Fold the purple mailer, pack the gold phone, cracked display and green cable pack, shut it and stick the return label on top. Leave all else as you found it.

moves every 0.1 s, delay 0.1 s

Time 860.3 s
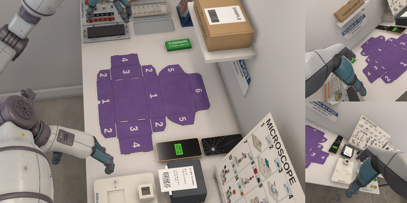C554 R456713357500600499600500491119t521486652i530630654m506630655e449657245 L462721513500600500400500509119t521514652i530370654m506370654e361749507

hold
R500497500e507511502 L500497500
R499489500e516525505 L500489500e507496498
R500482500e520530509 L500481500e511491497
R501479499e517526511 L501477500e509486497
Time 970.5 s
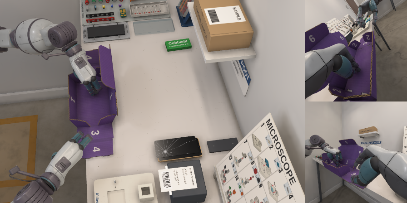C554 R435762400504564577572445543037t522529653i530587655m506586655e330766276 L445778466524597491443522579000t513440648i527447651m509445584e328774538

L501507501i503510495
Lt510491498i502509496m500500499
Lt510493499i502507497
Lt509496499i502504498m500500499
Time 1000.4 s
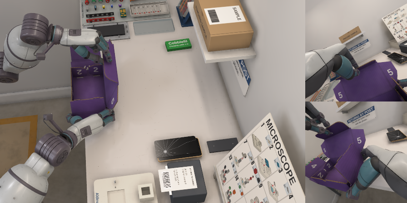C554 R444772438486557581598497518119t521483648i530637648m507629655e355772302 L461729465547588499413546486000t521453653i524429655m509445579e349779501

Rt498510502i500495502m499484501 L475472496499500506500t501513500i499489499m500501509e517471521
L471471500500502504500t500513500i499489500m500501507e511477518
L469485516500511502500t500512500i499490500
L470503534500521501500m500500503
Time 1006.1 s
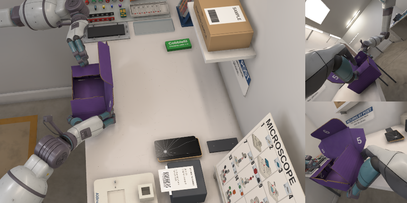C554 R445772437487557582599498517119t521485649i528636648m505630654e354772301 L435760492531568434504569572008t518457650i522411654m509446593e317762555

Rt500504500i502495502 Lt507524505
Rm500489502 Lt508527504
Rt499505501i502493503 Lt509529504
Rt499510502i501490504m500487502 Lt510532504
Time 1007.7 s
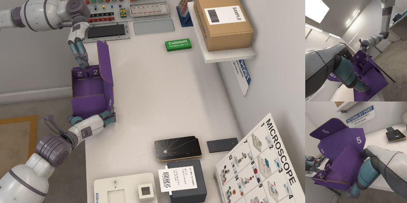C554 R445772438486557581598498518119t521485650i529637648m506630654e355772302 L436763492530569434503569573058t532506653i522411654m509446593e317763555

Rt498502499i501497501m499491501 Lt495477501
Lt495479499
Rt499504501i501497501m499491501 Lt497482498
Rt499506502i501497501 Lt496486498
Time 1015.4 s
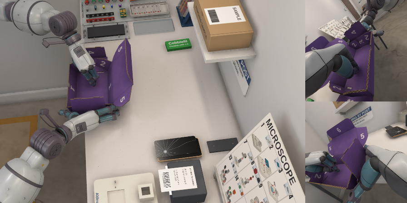C554 R442775446495553585600496509119t521455630i530661630m506660632e350782310 L442777481525596490447522582000t516444650i525435655m509444579e322749561

R503500500499499501500m500490510
R503499500498499501500m500489509
R503498500498498500500m500489509
R503498500m500489508
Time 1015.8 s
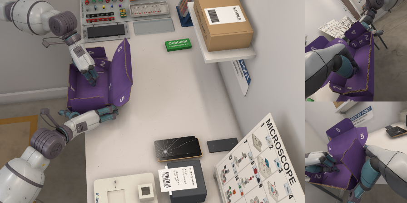C554 R442775446494553584600497509119t521455630i529659631m506650641e351781310 L442777481525596490447522582000t516444650i525435655m509444579e322749561

R504498499499499500500m500489508
R503498499498499501500t500505504i501498502m500500499
R502497499t500512509i501493505m500498498
R502497500498499500500t501520513i501487506m500495498
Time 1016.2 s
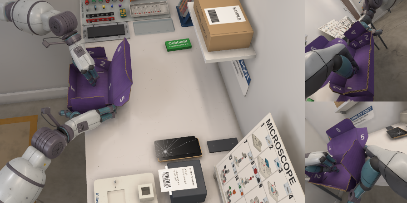C554 R443774446492555583599497511119t521455630i528657632m506642649e353779309 L443777481525596490447522582000t516444650i525435655m509444579e322749561

R502497499498498500500t501519511i501487506m500491500
R502497499498498500500t502519510i501487507m501485504
R502497499m501485504
R502498500m501485504
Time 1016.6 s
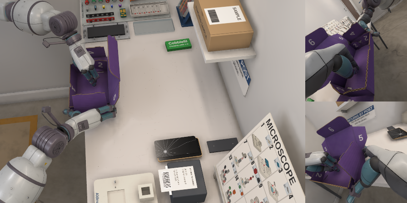C554 R443773445490556582599498513119t520471641i529645638m505641646e355777308 L443777481525596490447522582000t516444650i525435655m509444579e322749561

Rt502511504i500494504m501485504
R501500501499500500500t501511505i501492505m501483505
Rt501511505i501492505m501483505
Rt500512504i501492505m501483505
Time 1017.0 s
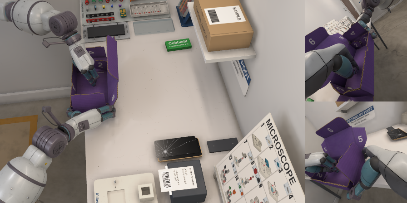C554 R443773445491557582599498512119t521482647i528638644m505634650e355777308 L443777481525596490447522582000t516444650i525435655m509444579e322749561

Rt501514503i501492504m501482504
R499501503t501516503i500491505m501481504
Rt501517503i500489505m501480503
hold
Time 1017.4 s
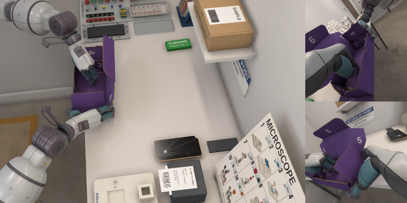C554 R444772444492557582599497512119t520486649i529636647m505631654e355777308 L442777481525596490447522582000t516444650i525436655m509444579e322749561

Rt500513502i500488504
Rt500510502i500490504m502482502
Rt500508501i501491503m502483502
Rt500507501i501492503
Rt500506501i501492503m501484502
Ri500493503
Rt500505501
Ri500493503m501485502 L500503498500500500500
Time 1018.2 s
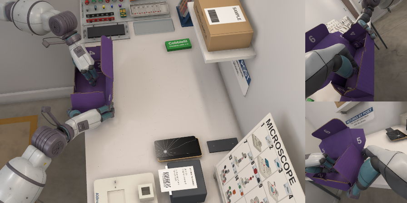C554 R444772444492557582599497511119t520486649i528638647m505630654e354777308 L442777481525596490447522582000t516444650i525436655m509444579e322749561

L499490495500499498500
Rt500505501i500493503 L496474495499495497500
Rt498505501i500494503m501487502 L492462499497490496500
L488461507495483498500
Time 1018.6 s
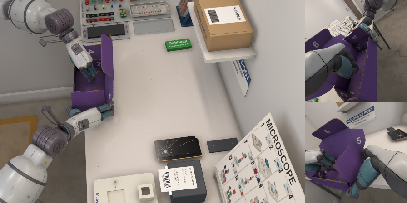C554 R443772445491557582599497512119t523485649i529638647m506629655e355777309 L442770480528596491443524579000t516445651i526436655m509444579e321748562

L488465517493476500500
Rt497504500i500494502m500488501 L491476525492472501500
Rt497503500m500489501 L495491530491472503500e477496512
L499501533491472504500t509477489i506530485m500500499
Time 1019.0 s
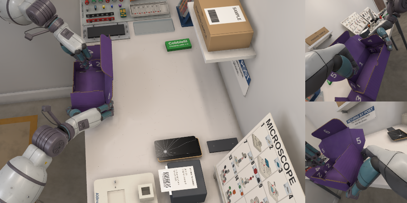C554 R443772445491557582599497513119t523484649i530638647m506629655e355777309 L437757488531595492420530552000t516445651i526436655m509444579e313744568

Rt497505501i499495502m500488501 L500503535492471504500t508484493i505523490m500499497
Rt497508501i499494502m500487501 L499505535493471504500t507491496i504515494
L500504534493471504500t506498499i503507498m500499497
L500503525496479503500t505504500i502500500
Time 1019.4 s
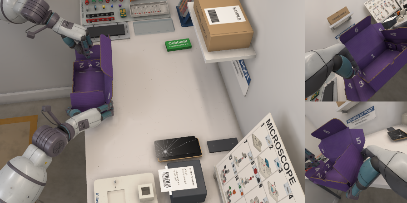C554 R443772445491557582599497513119t522484649i529637648m507628655e355777308 L437759503528596493405529511000t517446651i528437655m509443576e306745571

Ri499493502 L500502510499491502500i498499500m500501503
Rt497509502m500486502 Lt502503500m500502506
L501501499m500502507
Rt497510502i499493503m500485501 Li500497501m500501506
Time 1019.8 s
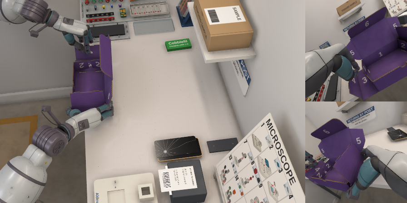C554 R443772445491557582599497513119t522484649i529636648m507628655e355777308 L437759507527596494404526497000t517451651i528438654m509445579e305746570

hold
Rt497509502i500494503m500486501 Lm500500503
Rt497508501i500494502 L501501500t502498500i500501500
Rt497507501m500487501 Lt502487496i502513495
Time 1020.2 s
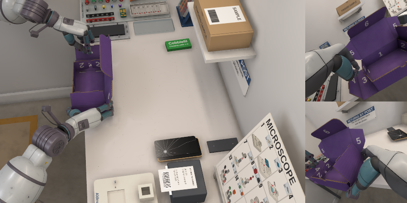C554 R443772445491557582599497513119t522484649i530637648m507628656e355777308 L437759507526596494404526497000t519451651i528435655m509445584e305746570

Rt498506501i499495502m500488501 Lt504476490i505524488m500500499
Li504523489m500500496
Lt503486494i503514494
L499504500t505492496i505509496m500500498
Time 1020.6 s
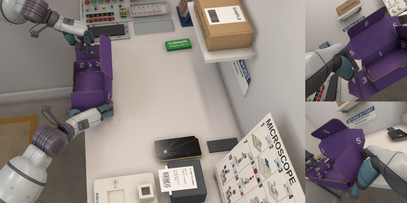C554 R443772445491557582599497513119t522484649i529638647m507629655e355777308 L437759507526596494404526498000t516448650i525438654m509445583e305747570

Rt498505501i499495502 L498514501t503509501i502491503m500500503
L497524501t500536504i495466506m500500508
Rm500489501 L496528500t499545503i495448504e490506501
Rt497504501i500496502 L497523497t501541502i498460500m500500507
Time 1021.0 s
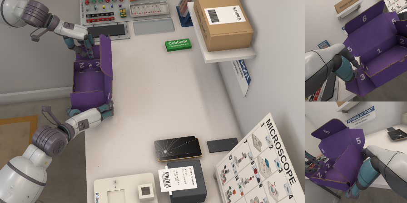C554 R443772445491557582599497513119t522484649i529638647m507629655e355777308 L436766507526596494404526498011t518464652i529421659m509446587e303748570

L499513493i496475497m500500505
L501505488t503510500i496489497
Rt498504500i499496501 L502501486t502502500i497489496
Rt498503500i499497501m499490501 L501496488t501499500i497488495
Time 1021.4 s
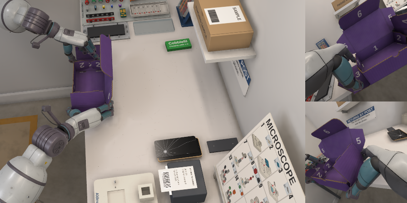C554 R443772445491557582599497513119t522483649i530639647m507629655e355777308 L435771504527596494404526497056t520496652i524394658m509446593e302751569

L499482496500500500500i497490494
Rt498505501i500496502m499489501 L496465504i497498494
Rt498508502i500494502m500488501 L494455507t501499501i499503498
L495457507i501506502e504479508
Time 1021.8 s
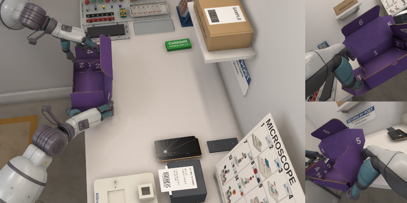C554 R443772445491557582599497513119t522483648i529638647m506628655e355777308 L434761503527596494404527497059t520494652i520385652m509446593e305749569

Rt498509502i500493503m500486501 L498474504499503500500i501505503
L501492502499509499500t501499500i501504502
L504501502497520498500t500499500i500503501
Rt498507501i499495502m499487500 L505501503495529495500
